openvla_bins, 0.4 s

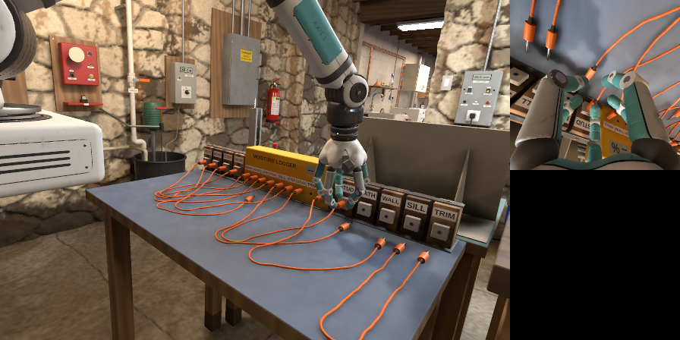R 205 67 732, 5 93 36, -45 -30 84, 44, tips 0 -30 146, 28 -9 147, 18 24 147, -17 24 146, -29 -9 147. Base. Camera 1074, 6 -97 -24

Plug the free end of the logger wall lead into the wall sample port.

178 146 83 108 121 145 71 128 128 128 128 128 128 128 128 128 128 128 128 128 128 128 128 128 128
